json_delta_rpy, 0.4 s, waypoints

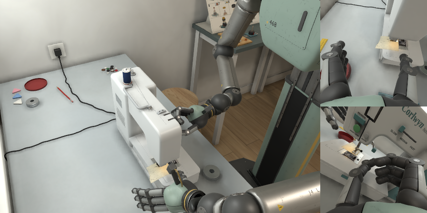R 501 13 894, 95 31 -6, 28 -74 62, 0, tips 0 0 145, 23 11 108, 0 11 108, -23 11 108. L 625 213 887, 26 -78 -57, -96 -29 -4, 126, tips 0 76 145, 23 -74 147, 0 -74 147, -23 -74 147. Base. Camera 777 636 1553, -26 -73 -63, -95 32 1

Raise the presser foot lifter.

{"right": {"position": {"x": 1.5, "y": 12.5, "z": -14.4}, "rotation": {"roll": 2.5, "pitch": 1.3, "yaw": -3.0}, "thumb": {"thumb_x": 0.0, "thumb_y": -0.6, "thumb_z": 0.1}, "index": {"index_x": 0.0, "index_y": -0.2, "index_z": 0.3}, "middle": {"middle_x": 0.0, "middle_y": 0.3, "middle_z": -0.2}, "ring": {"ring_x": 0.0, "ring_y": 0.1, "ring_z": -0.1}}, "left": {"position": {"x": 10.6, "y": -2.4, "z": -12.6}, "rotation": {"roll": 1.6, "pitch": 3.1, "yaw": 2.8}}}
